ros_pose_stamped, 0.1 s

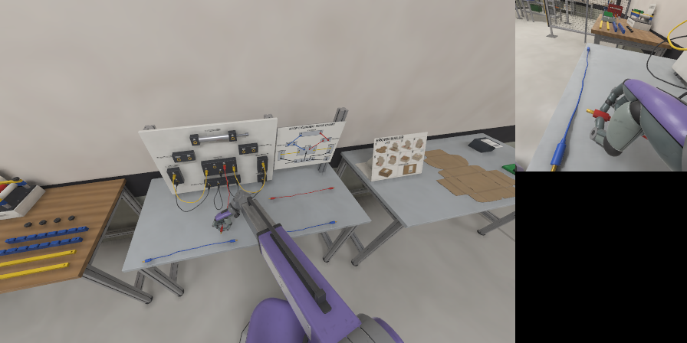R 429 474 34, -45 -6 -89, -14 99 0, 0, tips 18 35 104, 19 59 104, 7 33 71, -8 29 65, -17 31 56. Base. Camera 36 190 920, 70 15 -70, 21 -98 0
pose: {position: {x: 0.4293, y: 0.4740, z: 0.0344}, orientation: {x: 0.066, y: -0.970, z: 0.017, w: 0.231}}
gripper: {position: 0.0000}
thumb: {thumb_x: 0.0185, thumb_y: 0.0354, thumb_z: 0.1042}
index: {index_x: 0.0190, index_y: 0.0593, index_z: 0.1042}
middle: {middle_x: 0.0067, middle_y: 0.0326, middle_z: 0.0707}
ring: {ring_x: -0.0081, ring_y: 0.0287, ring_z: 0.0647}
little: {little_x: -0.0168, little_y: 0.0310, little_z: 0.0565}
base: {forward: 0.0000, left: 0.0000, turn_left: 0.000}

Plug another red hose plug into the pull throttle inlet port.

pose: {position: {x: 0.4289, y: 0.4736, z: 0.0444}, orientation: {x: 0.067, y: -0.970, z: 0.017, w: 0.232}}
thumb: {thumb_x: 0.0178, thumb_y: 0.0374, thumb_z: 0.1021}
index: {index_x: 0.0198, index_y: 0.0546, index_z: 0.1018}
middle: {middle_x: 0.0067, middle_y: 0.0329, middle_z: 0.0713}
ring: {ring_x: -0.0082, ring_y: 0.0292, ring_z: 0.0637}
little: {little_x: -0.0158, little_y: 0.0310, little_z: 0.0595}
